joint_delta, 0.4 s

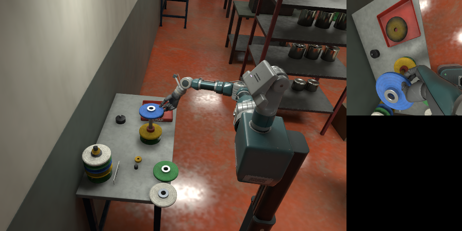R joints -20 72 16 81 99 -55 114, 498 -532 255, 78 55 -31, -12 -35 -93, 7, tips 20 57 115, 22 82 127, 3 77 127, -10 40 66, -22 39 60. Torso joints 855. Base. Camera 315 764 1246, 6 -78 -63, -99 -13 6

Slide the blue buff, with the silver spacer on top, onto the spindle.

R541504461471510498482493t503521482i499485499m501488497r500500500l500500500 B500500500
